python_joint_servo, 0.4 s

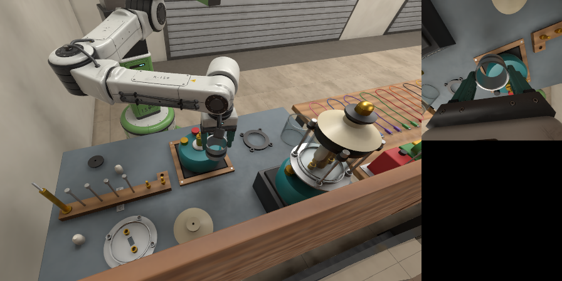R joints 51 86 -89 99 -94 91 73, 794 -6 179, 1 0 -100, -43 -90 0, 68. Torso joints 441. Base. Camera 1107 -257 637, -54 39 -75, 55 83 4
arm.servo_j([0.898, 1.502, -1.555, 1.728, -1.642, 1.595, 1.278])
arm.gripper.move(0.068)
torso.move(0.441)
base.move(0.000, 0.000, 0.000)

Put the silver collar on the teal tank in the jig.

arm.servo_j([1.025, 1.533, -1.499, 2.019, -1.572, 1.655, 1.443])
arm.gripper.move(0.063)
